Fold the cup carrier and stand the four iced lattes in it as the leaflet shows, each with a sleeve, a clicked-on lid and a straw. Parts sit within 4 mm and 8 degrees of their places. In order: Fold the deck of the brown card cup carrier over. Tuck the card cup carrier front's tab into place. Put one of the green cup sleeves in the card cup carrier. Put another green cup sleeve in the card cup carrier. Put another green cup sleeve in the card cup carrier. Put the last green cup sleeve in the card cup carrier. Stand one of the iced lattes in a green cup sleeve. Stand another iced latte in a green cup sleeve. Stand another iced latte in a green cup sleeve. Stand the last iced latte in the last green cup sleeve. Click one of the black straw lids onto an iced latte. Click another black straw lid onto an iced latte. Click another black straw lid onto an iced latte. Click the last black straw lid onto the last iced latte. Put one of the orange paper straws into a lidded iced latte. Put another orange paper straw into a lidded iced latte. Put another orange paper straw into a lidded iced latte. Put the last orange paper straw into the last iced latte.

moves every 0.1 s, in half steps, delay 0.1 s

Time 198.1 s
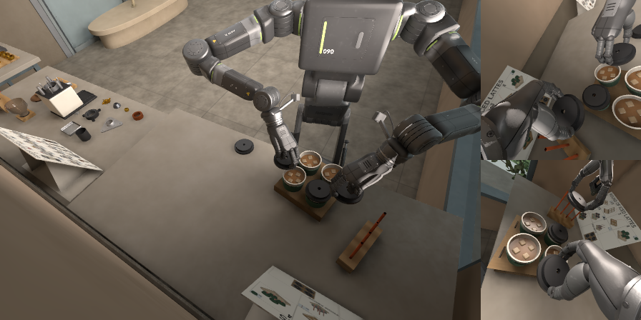C551 R530677393500600500547500412067t515506624i524587625m506589625r490542556l478542551e455614463 L566658348501600500597499524067t515494625i524413626m506410625r490458556l478459551e659622384

R615496466e564524400
R614498469e573522404
R612498469e579522411
R605498473
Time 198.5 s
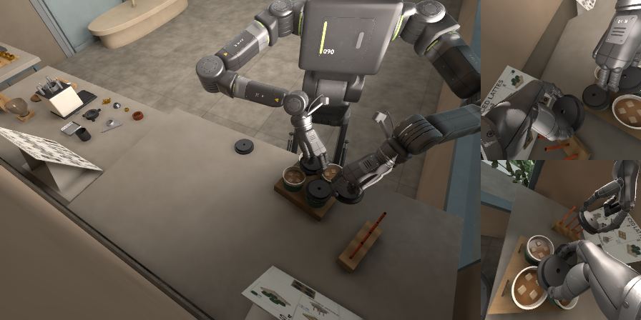C551 R552676386500600500547500412067t515506624i524587625m506589625r490542556l478542551e467620443 L566658348501600500597499524067t514494625i524413626m506411625r490457556l478459551e659622384

R586498479 Lt501488500
R561498487
R529498494
R510498500t500513499i500494500r500501500
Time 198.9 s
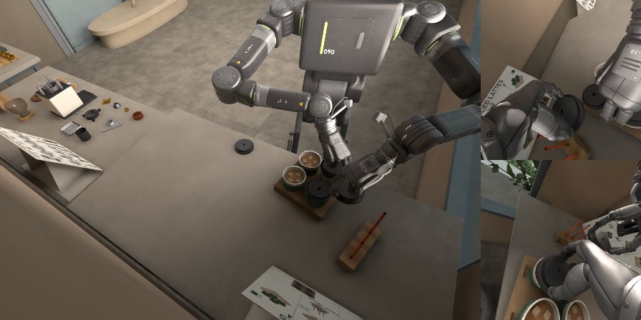C551 R568677381500600500547500412067t515506624i524587625m506589625r490542556l478542551e481623431 L566658348500600500597500524067t514494625i524413626m506411625r490457556l478459551e659622384

hold
hold
hold
Lt502488500
hold
